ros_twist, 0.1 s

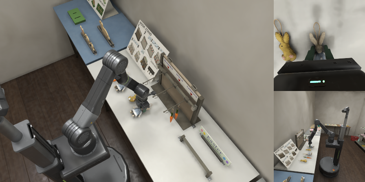R 522 94 22, 0 0 -100, 3 -100 0, 33. Base. Camera 141 -625 1456, 24 51 -83, 87 -49 -4

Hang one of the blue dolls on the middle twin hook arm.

twist: {linear: {x: 0.004, y: 0.001, z: -0.016}, angular: {x: 0.00, y: 0.00, z: 0.00}}
gripper: {position: 0.032}
cmd_vel: {linear: {x: 0.000, y: 0.000}, angular: {z: 0.00}}
